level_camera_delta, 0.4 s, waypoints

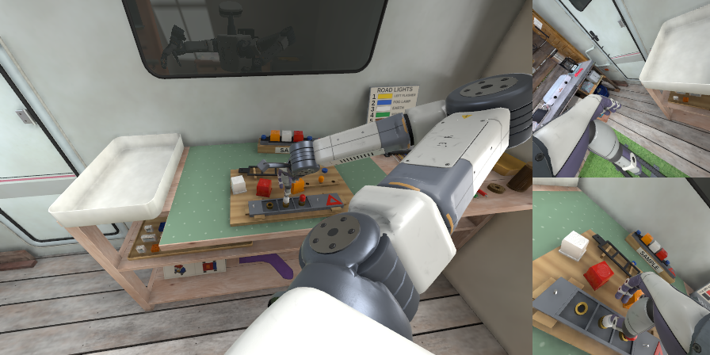R 66 474 530, 0 100 0, -13 0 99, 28, tips 15 25 124, 24 69 125, 6 69 125, -10 40 66, -22 39 59. L -493 294 211, 0 100 0, 86 0 -52, 96, tips 15 12 123, 21 -106 124, 4 -106 125, -13 -107 122, -28 -104 102. Base. Head -59 39. Camera 554, 0 62 78, 100 0 0

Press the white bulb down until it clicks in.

R503523502499500500501t501499501i500500500m500500500r500500500l500500500 L500501503500500500500 B500500500
